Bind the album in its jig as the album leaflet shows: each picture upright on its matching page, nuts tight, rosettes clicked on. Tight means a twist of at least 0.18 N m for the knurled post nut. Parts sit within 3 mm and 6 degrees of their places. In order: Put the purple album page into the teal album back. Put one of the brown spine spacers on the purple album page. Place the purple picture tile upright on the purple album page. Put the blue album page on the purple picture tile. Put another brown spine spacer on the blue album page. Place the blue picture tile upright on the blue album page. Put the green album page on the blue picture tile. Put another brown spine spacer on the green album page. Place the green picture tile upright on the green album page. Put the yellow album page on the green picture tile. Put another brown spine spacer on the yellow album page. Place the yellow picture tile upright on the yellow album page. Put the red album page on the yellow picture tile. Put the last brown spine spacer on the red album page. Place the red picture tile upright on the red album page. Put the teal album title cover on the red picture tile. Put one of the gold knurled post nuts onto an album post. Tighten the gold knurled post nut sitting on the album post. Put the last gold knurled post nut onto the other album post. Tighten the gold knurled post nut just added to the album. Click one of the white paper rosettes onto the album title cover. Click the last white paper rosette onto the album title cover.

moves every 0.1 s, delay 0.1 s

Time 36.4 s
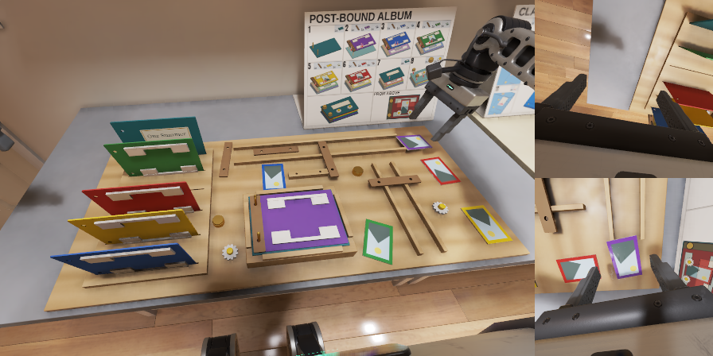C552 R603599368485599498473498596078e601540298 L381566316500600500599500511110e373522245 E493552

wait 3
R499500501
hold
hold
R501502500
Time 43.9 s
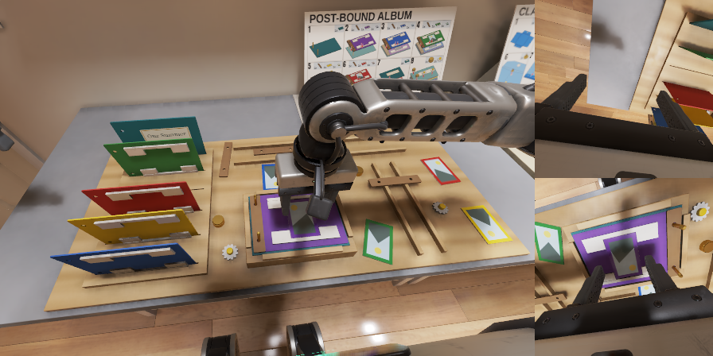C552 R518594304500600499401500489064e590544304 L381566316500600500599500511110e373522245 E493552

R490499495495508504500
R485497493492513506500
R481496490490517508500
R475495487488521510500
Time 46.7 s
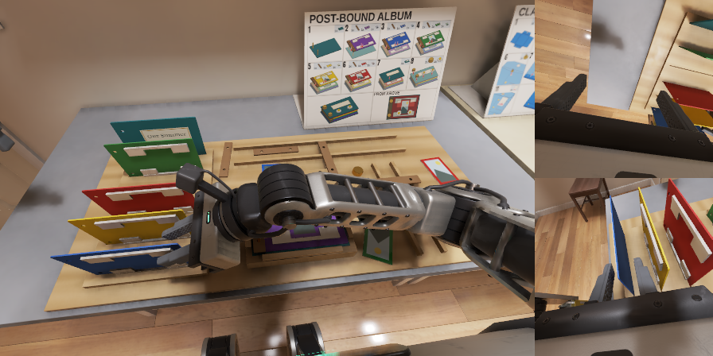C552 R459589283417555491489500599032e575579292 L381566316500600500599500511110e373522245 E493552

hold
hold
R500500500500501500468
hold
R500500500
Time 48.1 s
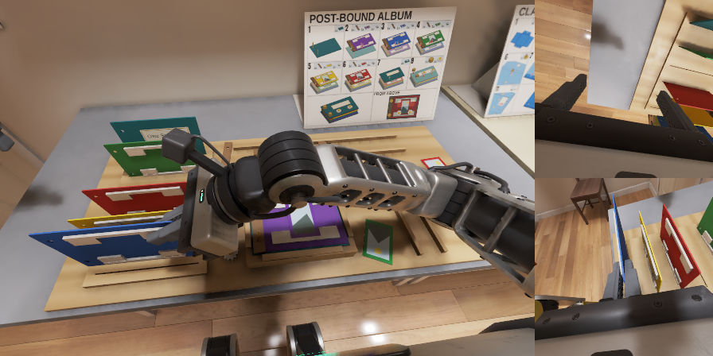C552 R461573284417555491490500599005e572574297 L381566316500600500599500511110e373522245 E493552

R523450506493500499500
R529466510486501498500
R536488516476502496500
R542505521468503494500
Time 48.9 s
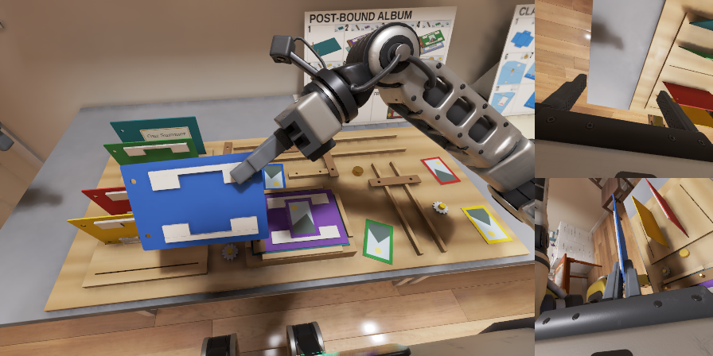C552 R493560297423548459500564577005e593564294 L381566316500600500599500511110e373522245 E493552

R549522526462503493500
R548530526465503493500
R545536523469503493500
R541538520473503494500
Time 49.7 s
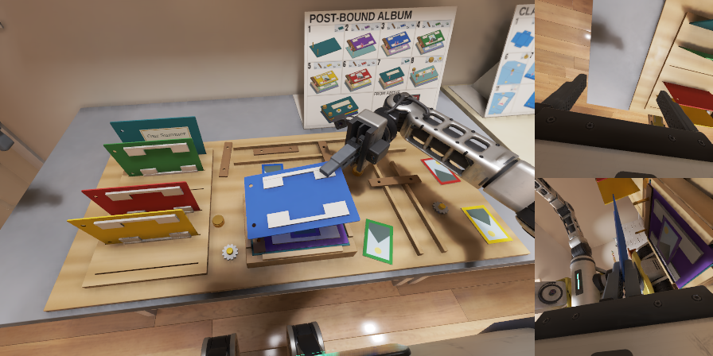C552 R526582315423515438517599504005e601568284 L381566316500600500599500511110e373522245 E493552

R501514500
hold
hold
hold
hold
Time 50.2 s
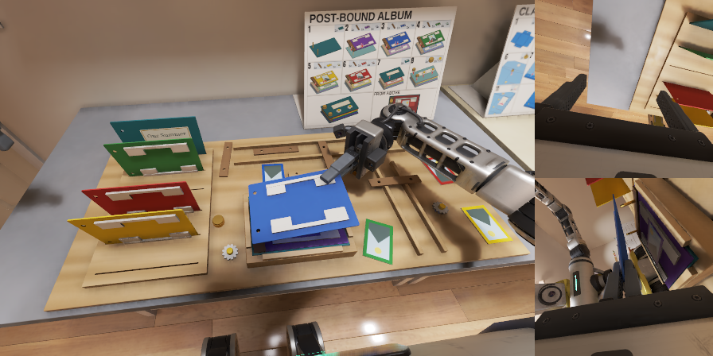C552 R527587315424515437518598502005e599569284 L381566316500600500599500511110e373522245 E493552

R500504501500500501500
R500508501
R500509500500499501500
R500508500
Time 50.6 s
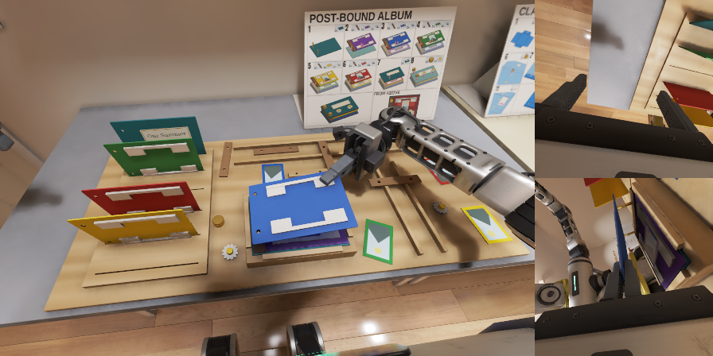C552 R527589315424514437517599502005e599570284 L381566316500600500599500511110e373522245 E493552

R500505500500500500500
hold
hold
hold
R500506500
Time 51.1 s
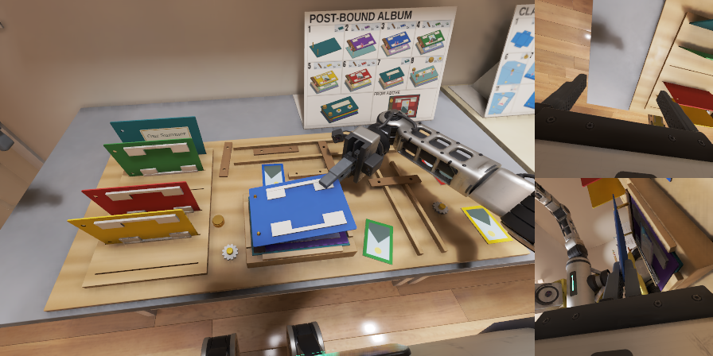C552 R527591315424514437516599502005e598571285 L381566316500600500599500511110e373522245 E493552

R500512500
R500514500
R500512500500500500510
R500507499500500500509
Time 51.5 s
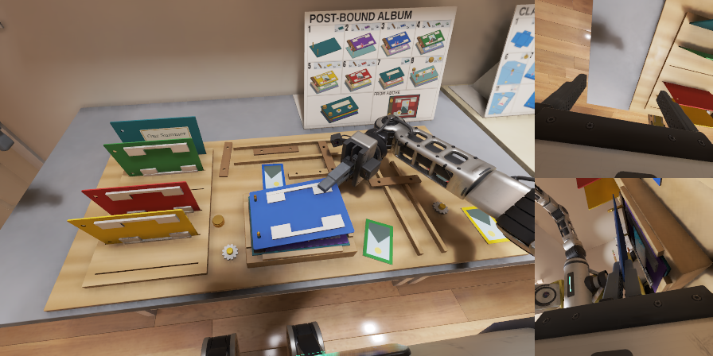C552 R527595315424514437516599502005e597572285 L381566316500600500599500511110e373522245 E493552

hold
hold
R500500501500500499500
R505501502501500496500
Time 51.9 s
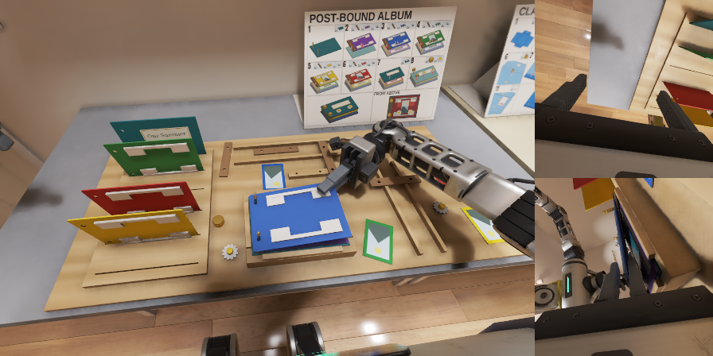C552 R527597315424514437516599502014e596573285 L381566316500600500599500511110e373522245 E493552

R510502502501500492500
R513503502501500489500
R513504502501500489500
R513503503501500491500
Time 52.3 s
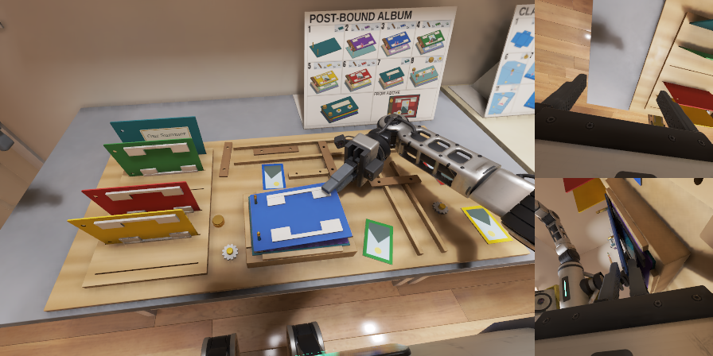C552 R531598315426523437527596503014e598570285 L381566316500600500599500511110e373522245 E493552

R512502503501500493500
R513501502
R513499502
R512492502
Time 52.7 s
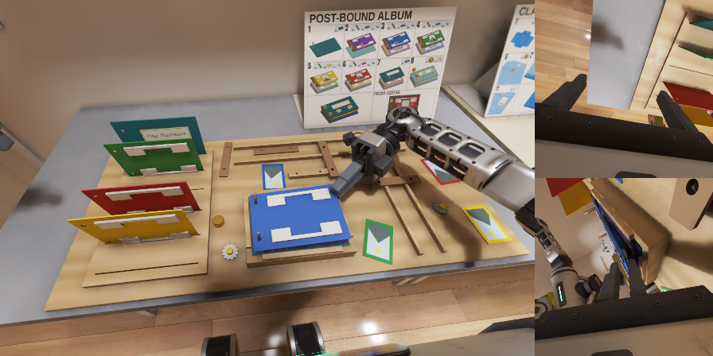C552 R536599316429531437536593505014e601567285 L381566316500600500599500511110e373522245 E493552

R510484502
R509480502
R507481502
R504488500
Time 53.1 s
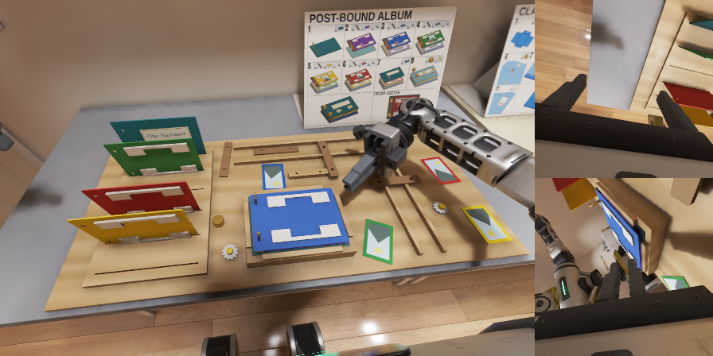C552 R541593317428531437536593505014e603564284 L381566316500600500599500511110e373522245 E493552

hold
hold
hold
R499502505503501496530
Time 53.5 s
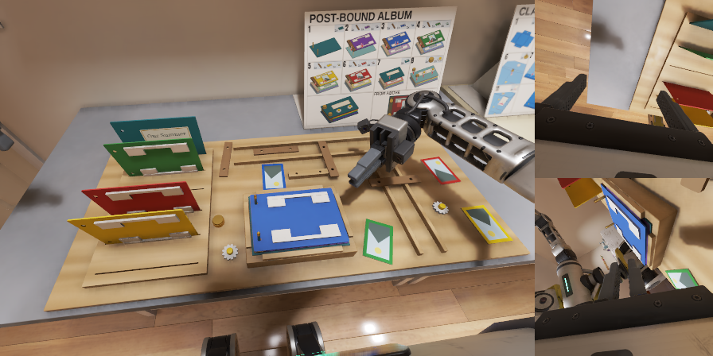C552 R542590317429531437536593505014e605563284 L381566316500600500599500511110e373522245 E493552

R498503511505503491500
R497503516508505485500
R496505521511506481500
R496506527514508476500
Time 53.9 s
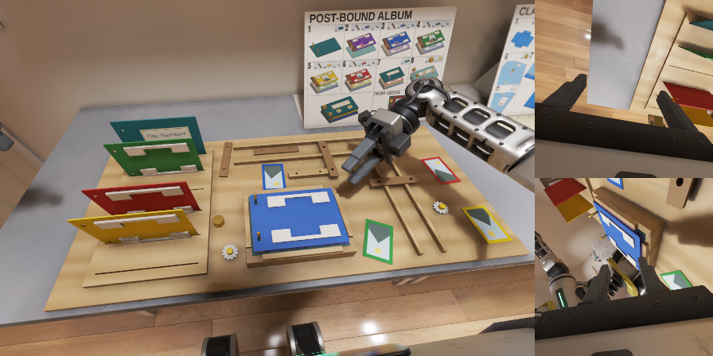C552 R541591323432548445552585511044e605561286 L381566316500600500599500511110e373522245 E493552

R496506532517509471500
R497506535518510469500
R498505536518510469500
R499504535518510469500
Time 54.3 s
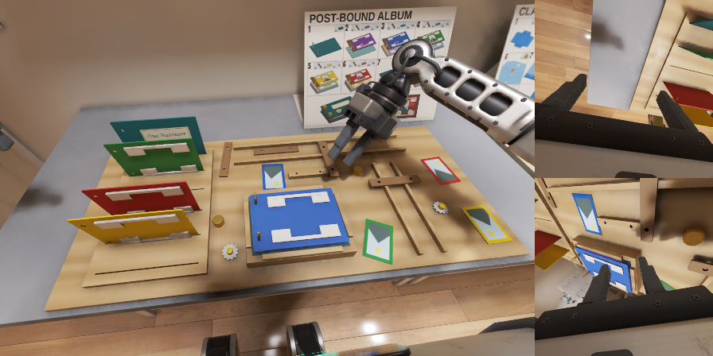C552 R540594337455584469584552518044e603554292 L381566316500600500599500511110e373522245 E493552

R499503533517509471500
R499502527515507476500
R500502521512506481500
R501506514508504487500
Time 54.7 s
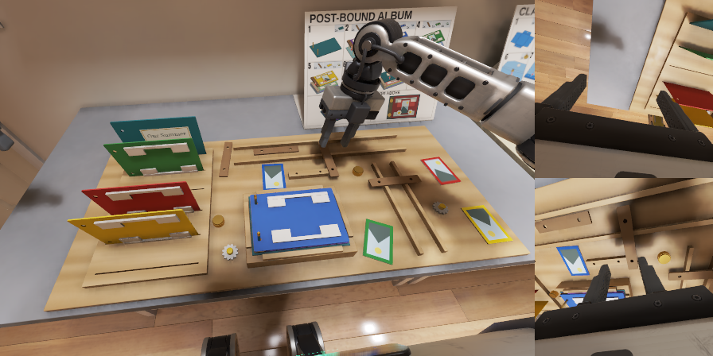C552 R539595350490599494598511514044e595549300 L381566316500600500599500511110e373522245 E493552

R501510508504503492500
R500508504
hold
hold
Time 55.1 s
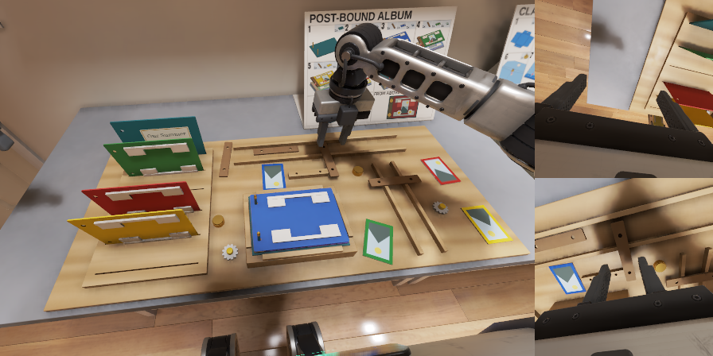C552 R540598353500600500599500511044e591548303 L381566316500600500599500511110e373522245 E493552

hold
hold
R501511498501499500500
R502521497
R502524497
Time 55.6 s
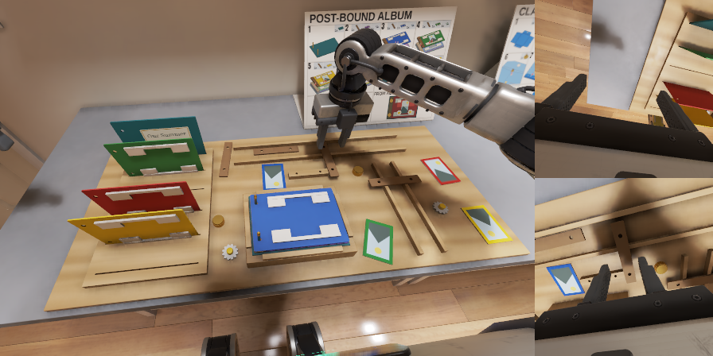C552 R540601352500600500599500512044e591549302 L381566316500600500599500511110e373522245 E493552

R501522499
R500517499
R500511500
R501505500
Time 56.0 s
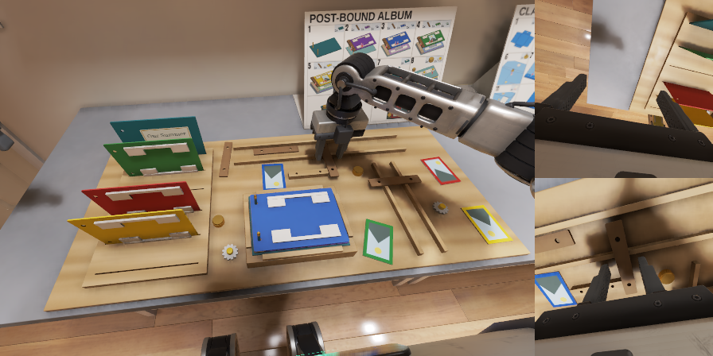C552 R540610352500600500599500512044e591553301 L381566316500600500599500511110e373522245 E493552

R500502500
hold
R500500500500500500460
R500500500500500500460
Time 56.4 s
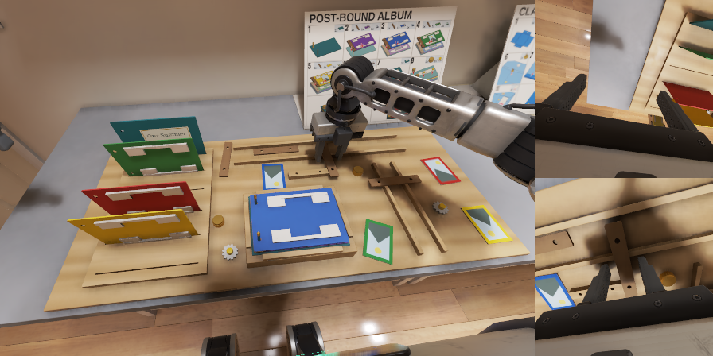C552 R540610352500600501599500512044e591553301 L381566316500600500599500511110e373522245 E493552

R500500500500500500460
R500500500500500500490
R500500500500500500490
R500500500500500500490
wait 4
R500487500
R499475498
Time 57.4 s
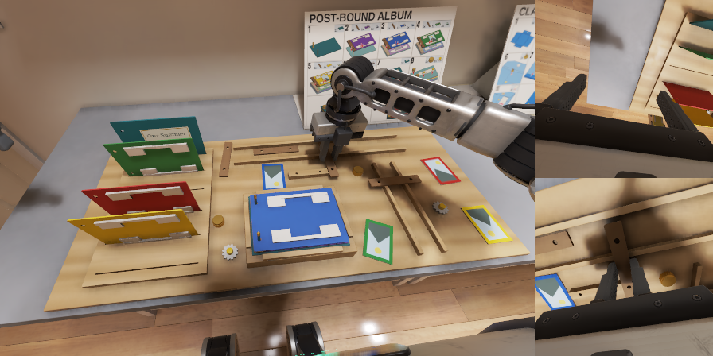C552 R540610352500600501599500512021e591553301 L381566316500600500599500511110e373522245 E493552

R492471489
R482474477
R471481465
R464487457
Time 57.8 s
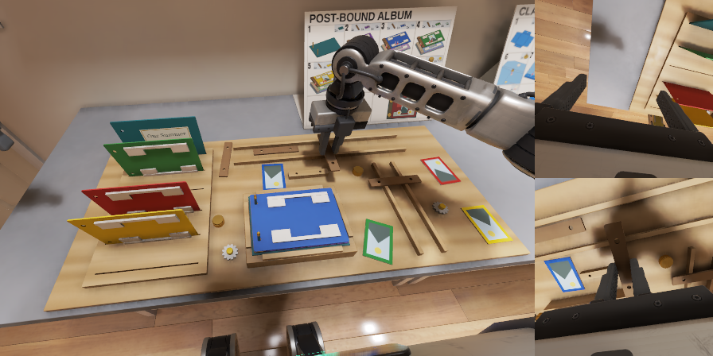C552 R536599347500600501599500512021e592550301 L381566316500600500599500511110e373522245 E493552

R461491453
R461492452
R461492452e481499510
R461492453e476493513
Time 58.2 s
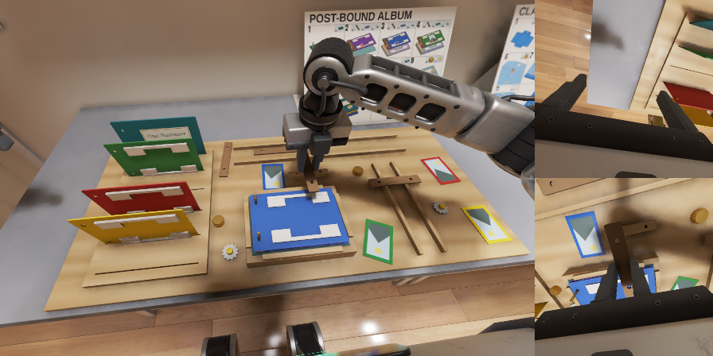C552 R520595327500600501599500512021e587552303 L381566316500600500599500511110e373522245 E493552

R462492455500501501500e471486515
R466494458e470490513
R477501471e477502506
R487508484499500500500e486506502
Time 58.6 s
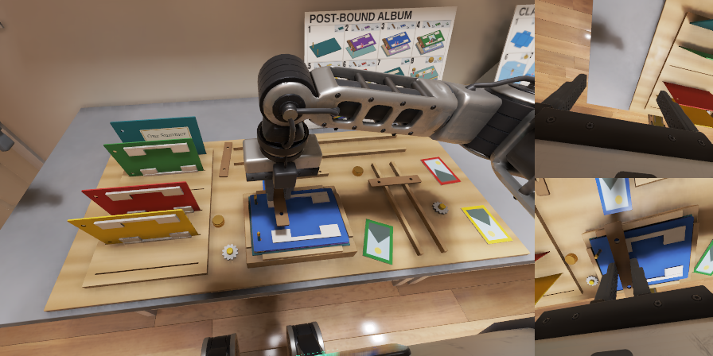C552 R506592310500600502599500511021e576548309 L381566316500600500599500511110e373522245 E493552

R494508493e494505500
hold
hold
hold
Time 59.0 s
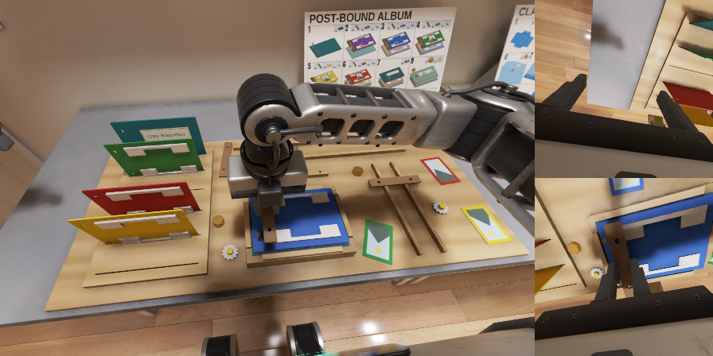C552 R500594303500600501599500511021e571550310 L381566316500600500599500511110e373522245 E493552

hold
R492501500
R485501499
R487503499
R494505500
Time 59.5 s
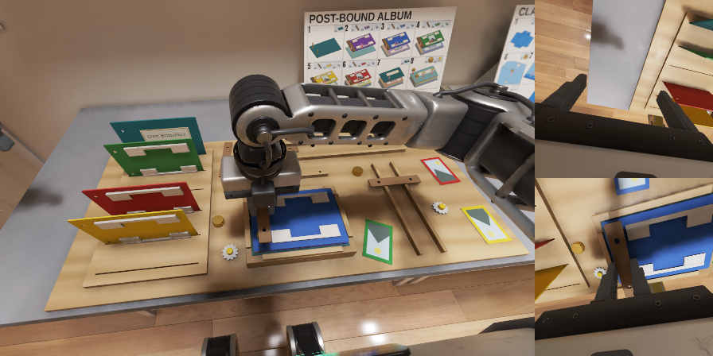C552 R497594303500600501599500511021e568550310 L381566316500600500599500511110e373522245 E493552

R498507499
R499508500
R500505500
hold
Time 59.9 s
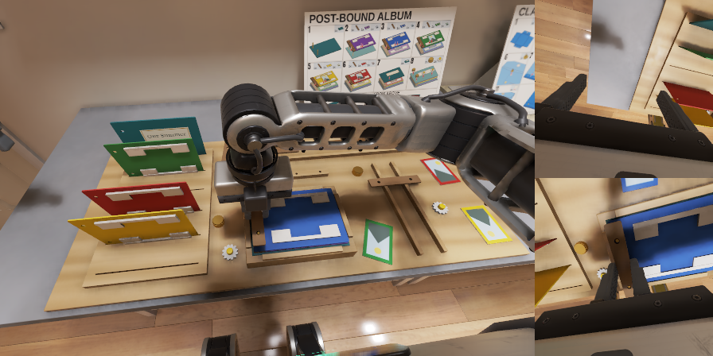C552 R495597303500600501599500511021e567551310 L381566316500600500599500511110e373522245 E493552

hold
hold
R500506501
R500513501
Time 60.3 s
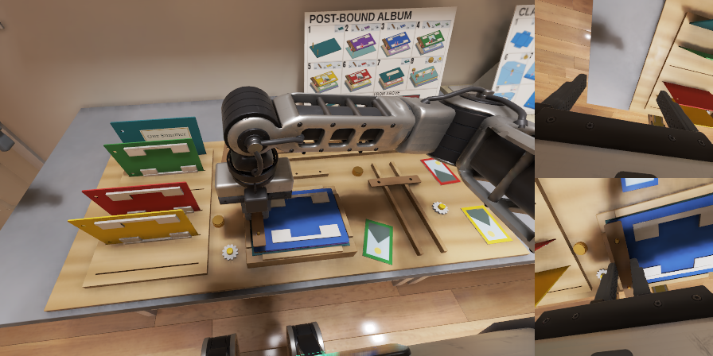C552 R496598303500600501599500511021e567552310 L381566316500600500599500511110e373522245 E493552

R500514500
R500512499500500500510
R500507500500500500506
hold
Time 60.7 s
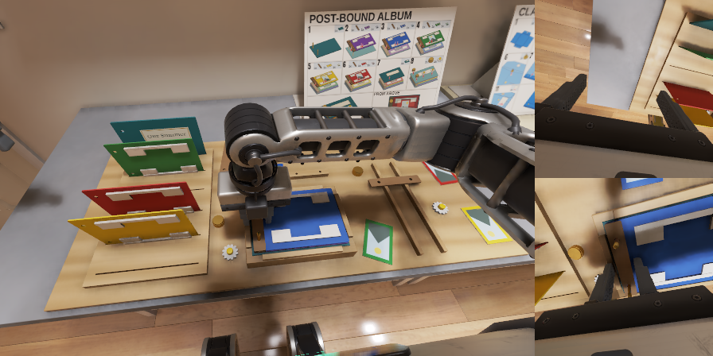C552 R496603303500600501599500511031e567554309 L381566316500600500599500511110e373522245 E493552

hold
R500498500
R500488500
R500478500
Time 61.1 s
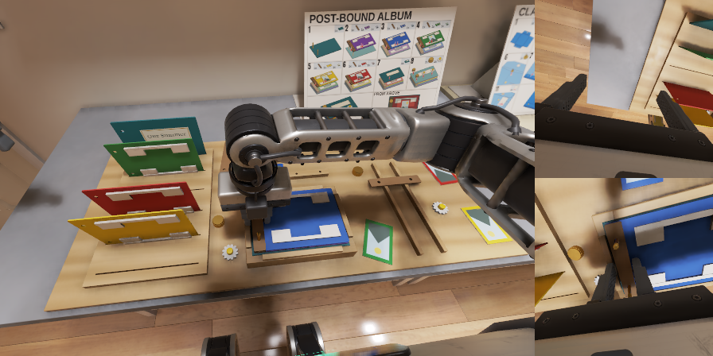C552 R496603303500600500599500511027e567554309 L381566316500600500599500511110e373522245 E493552

R500475499
R500479499
R500488500
hold
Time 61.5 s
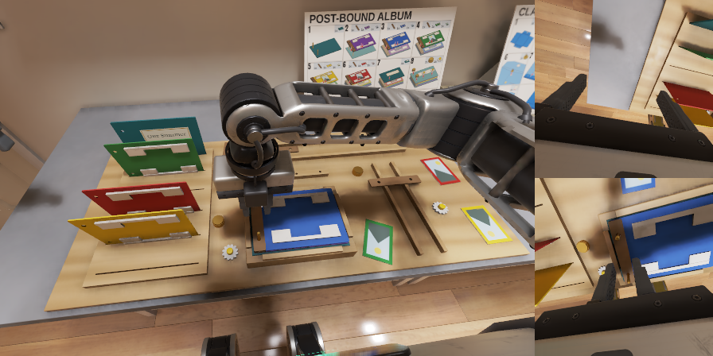C552 R496593303500600501599500511027e567550311 L381566316500600500599500511110e373522245 E493552

hold
hold
R500491503500503500473e501489503
R501484506500507500500e503479505
R503489512500515500500e505485503
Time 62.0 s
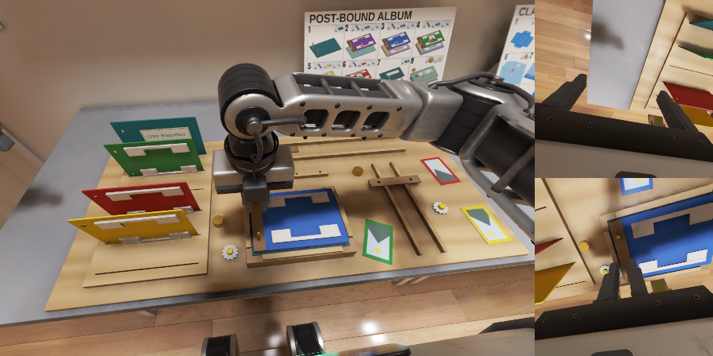C552 R496590304500600501600500508001e566548311 L381566316500600500599500511110e373522245 E493552

R505500517499523500500e507496500
R506506523499530501500e508502498
R507508527500535500500e509506497
R507509529500538500500e507507497
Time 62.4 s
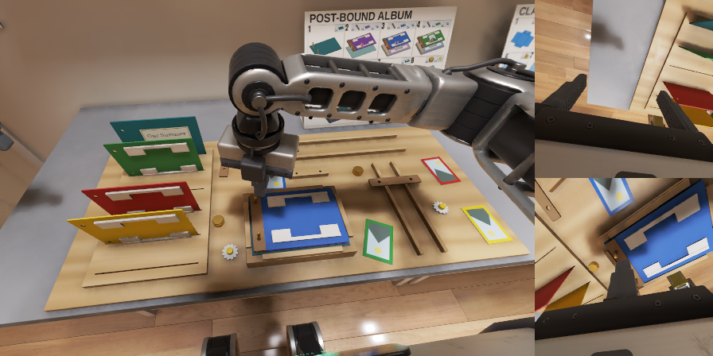C552 R498590312500600500596500470000e569544312 L381566316500600500599500511110e373522245 E493552

R507508530500539500500
R507508531501539500500
R508508531501539500500
R507508529500538500500
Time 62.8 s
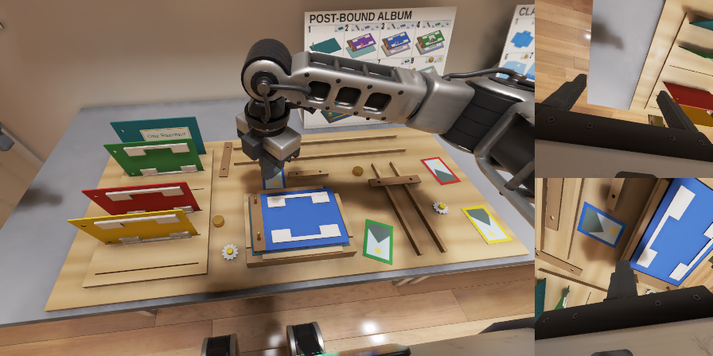C552 R501594325500600500563500422000e571547311 L381566316500600500599500511110e373522245 E493552

R507508527500535500500
R505507522500530500500
R505506518501524500500
R503509512501516500500
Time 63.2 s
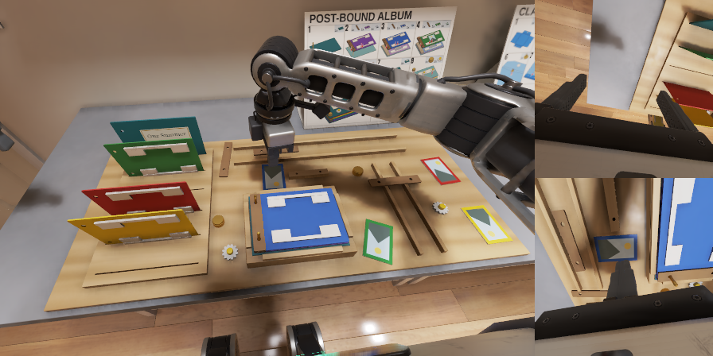C552 R504597336500600500518500402000e571548310 L381566316500600500599500511110e373522245 E493552

R502512507500509500500
R500508503
R500503501
R500500500
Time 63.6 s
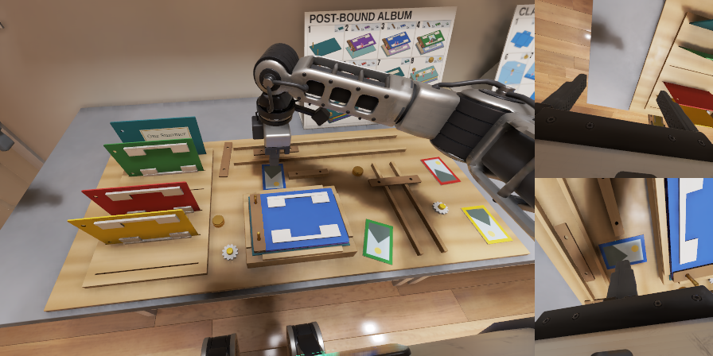C552 R504600339500600500506500400000e570550310 L381566316500600500599500511110e373522245 E493552

hold
hold
R500514500
R500528500
R499530500500501500500
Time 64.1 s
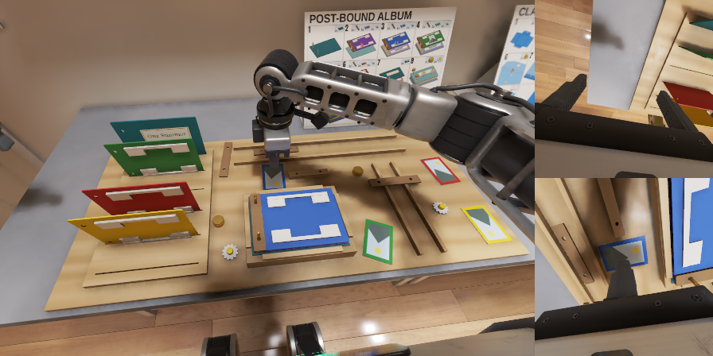C552 R505605339500600500507500400000e570551310 L381566316500600500599500511110e373522245 E493552

R499522500
R499514500
R499508500
R497504500
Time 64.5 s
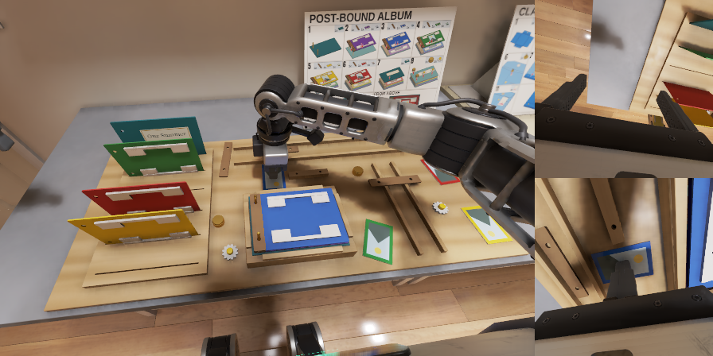C552 R504613339500600500506500400000e569556308 L381566316500600500599500511110e373522245 E493552

R495503499
R494503499
R494503499
R494503498
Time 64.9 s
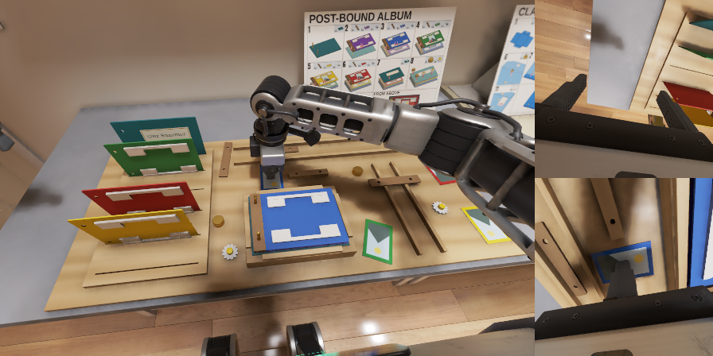C552 R502613339500600501506501400000e568556309 L381566316500600500599500511110e373522245 E493552

R493503498
R493503499
R494503499
R494503499
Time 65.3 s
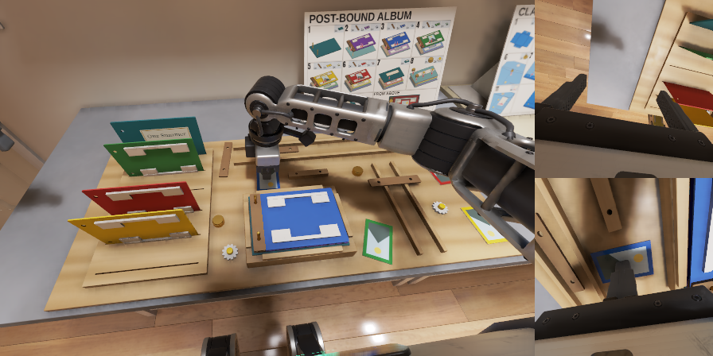C552 R500613339500600501506501400000e566556309 L381566316500600500599500511110e373522245 E493552

R494502499
R494501499
R495497499
R497488499
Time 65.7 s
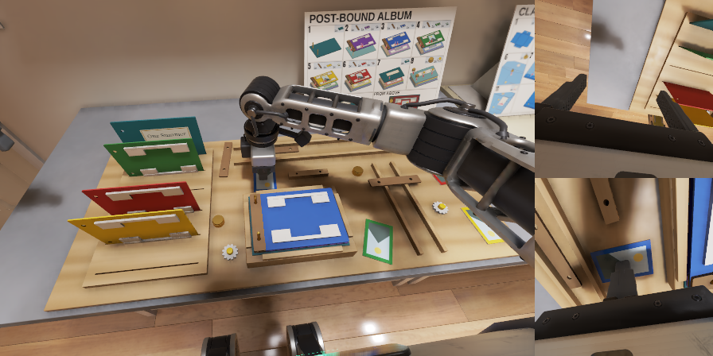C552 R498613338500600500506500400000e564556309 L381566316500600500599500511110e373522245 E493552

R499478500
R501473500
R501475500500500500540
R500484500500500500540
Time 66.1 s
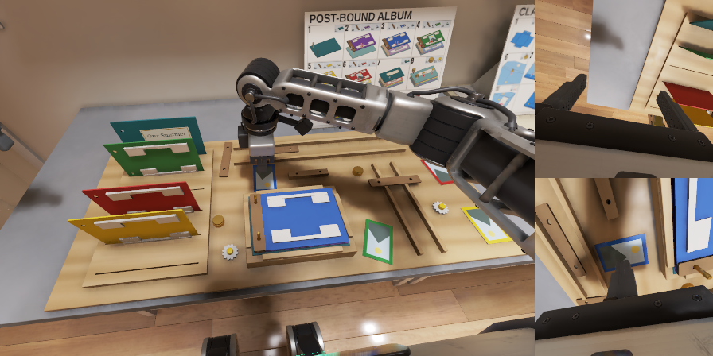C552 R497604338500600501506501400000e564553310 L381566316500600500599500511110e373522245 E493552

R500495501500500500540
R500499501500500500537
R500500500
hold
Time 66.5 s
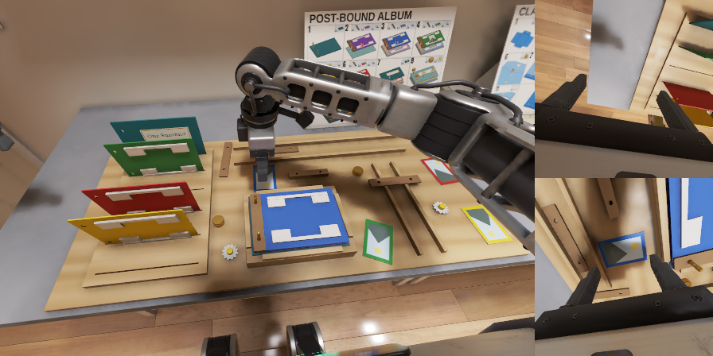C552 R497601338500600500506500400078e564551311 L381566316500600500599500511110e373522245 E493552

hold
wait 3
R500500500500495500500
R500500500500489500500
R501500500500483500500
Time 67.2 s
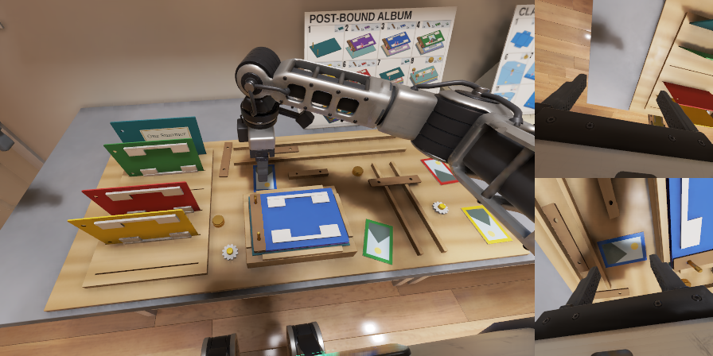C552 R497601338500600500509500400078e564551311 L381566316500600500599500511110e373522245 E493552

R501500500500478500500
R500500500500473500500
R500500500500468500500
R501500501500464499500
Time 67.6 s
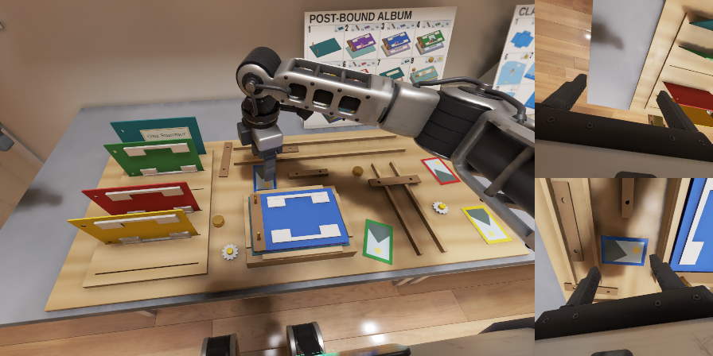C552 R498601338500600500540500408078e565550311 L381566316500600500599500511110e373522245 E493552

R502499500500463499500
R501499500500462500500
R501500500499462500500
R501500500500465500500
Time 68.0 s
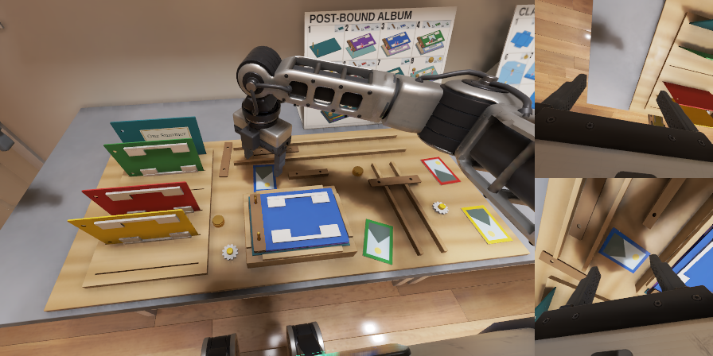C552 R498601338500600501582500443078e565548312 L381566316500600500599500511110e373522245 E493552

R500500500500468500500
R501500500500472500500
R501500500500478500500
R501500500500484500500
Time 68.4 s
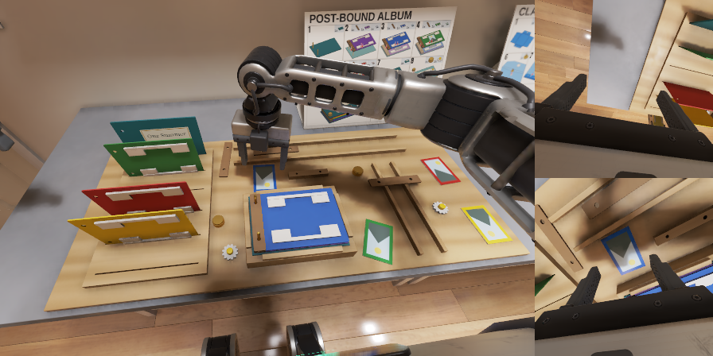C552 R499601338500600500599500488078e566546312 L381566316500600500599500511110e373522245 E493552

R500500500500489500500
hold
R500500501500499500500
hold
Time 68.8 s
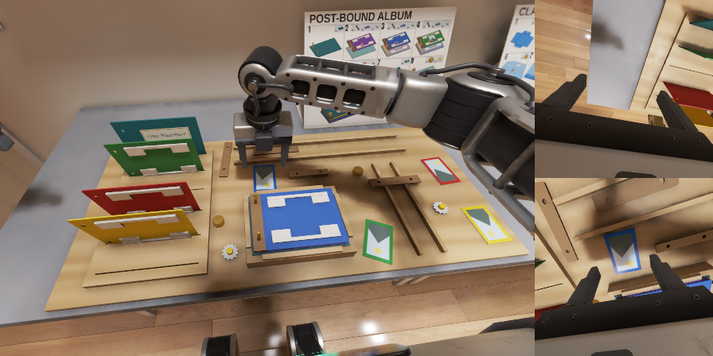C552 R499601338500600500600500505078e566546312 L381566316500600500599500511110e373522245 E493552

R500500500
hold
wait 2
R500511500
R501522499
